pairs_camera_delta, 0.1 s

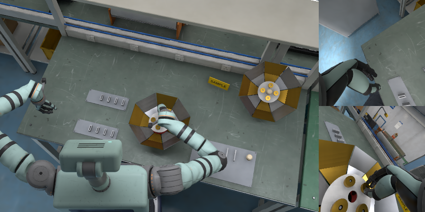R 11 45 1727, 2 39 92, -12 -91 39, 10, tips 13 28 104, 20 51 105, 5 50 105. L -521 17 1648, 61 34 72, 79 -38 -48, 16, tips 13 -25 105, 20 -54 105, 6 -54 106. Base. Camera 1718, -1 -41 -91

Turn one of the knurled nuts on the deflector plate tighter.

R: position x=-2 y=+8 z=-3 rotation rx=-0.9 ry=-8.6 rz=-19.1 grip=+2 thumb thumb_x=+0 thumb_y=-1 thumb_z=+0 index index_x=+0 index_y=+0 index_z=+0 middle middle_x=+0 middle_y=+1 middle_z=+0 | L: position x=+0 y=+0 z=+0 grip=+1 thumb thumb_x=+0 thumb_y=+0 thumb_z=+0 index index_x=+0 index_y=+1 index_z=+0 middle middle_x=+0 middle_y=+0 middle_z=+0 | base forward=+0 left=+0 turn_left=+0.0
